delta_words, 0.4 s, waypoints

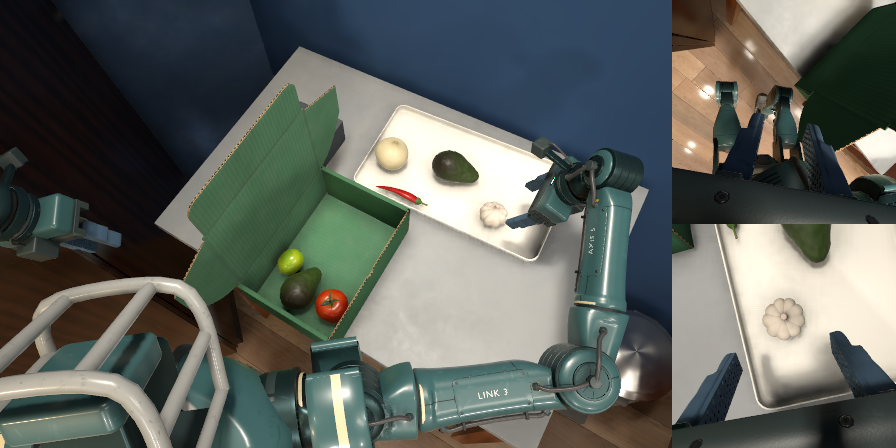R 268 838 416, -36 90 23, 53 0 85, 80. L -413 612 275, 27 95 13, 96 -28 4, 36. Base. Camera 946, -9 90 42, 99 10 0

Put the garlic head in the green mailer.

R left 21 down 47 away 14 tipaway 0 close 3 L right 0 B500500500
